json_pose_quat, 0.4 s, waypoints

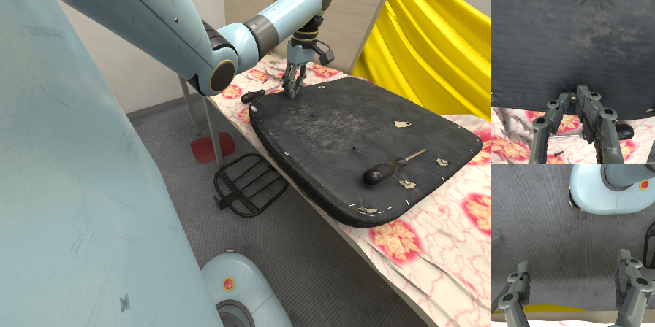R 217 -241 743, 0 0 -100, 0 100 0, 104. L 546 424 819, 1 0 -100, -99 11 -1, 10. Camera 116 63 1104, 34 52 -78, 83 -55 0
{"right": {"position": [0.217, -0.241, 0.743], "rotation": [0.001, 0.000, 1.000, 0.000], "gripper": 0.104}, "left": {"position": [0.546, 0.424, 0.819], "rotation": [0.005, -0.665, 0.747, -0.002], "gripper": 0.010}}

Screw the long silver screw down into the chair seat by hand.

{"right": {"position": [0.217, -0.242, 0.743]}, "left": {"position": [0.546, 0.424, 0.818], "rotation": [0.005, -0.235, 0.972, -0.001], "gripper": 0.008}}
